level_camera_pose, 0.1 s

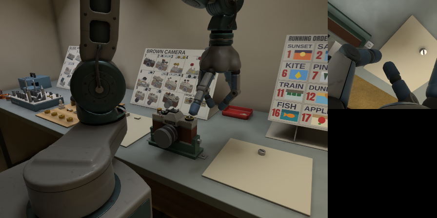R 144 198 566, -1 100 0, 77 0 -63, 11, tips 0 -15 157, 124 0 138, 0 15 157, -124 0 138. Base. Camera 350, -1 35 94, 100 3 0
R536549391499600500577500437011t500500500i500500500m500500500r500500500 B500500500

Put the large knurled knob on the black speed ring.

R547551388500600500598500481011i501500500
